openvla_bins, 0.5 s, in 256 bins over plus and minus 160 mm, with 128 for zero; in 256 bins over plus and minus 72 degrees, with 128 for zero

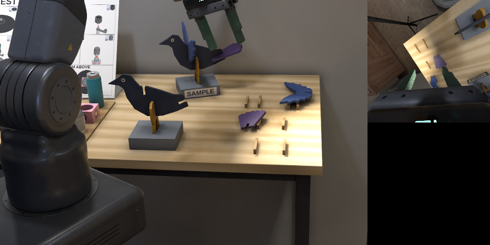R 94 -182 1365, 38 88 28, -74 11 67, 69. Base. Camera 633, -6 -91 -41

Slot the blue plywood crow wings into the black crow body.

211 142 194 146 123 137 160 128 128 128
